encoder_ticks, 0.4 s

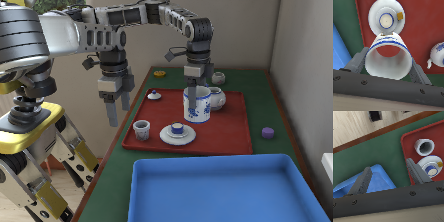R joints 116 27 -107 122 -73 74 -90, 320 -60 165, 0 0 -100, 0 100 0, 77. L joints 96 26 -95 82 96 -89 48, 505 107 149, 0 0 -100, 14 99 0, 82. Torso joints 379. Base. Camera 629 -694 563, -23 84 -49, 97 25 -3
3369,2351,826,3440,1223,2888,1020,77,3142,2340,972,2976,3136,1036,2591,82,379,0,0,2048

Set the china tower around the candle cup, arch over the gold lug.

3369,2351,826,3441,1222,2887,1021,77,3138,2370,990,3074,3128,1029,2288,67,379,0,0,2048
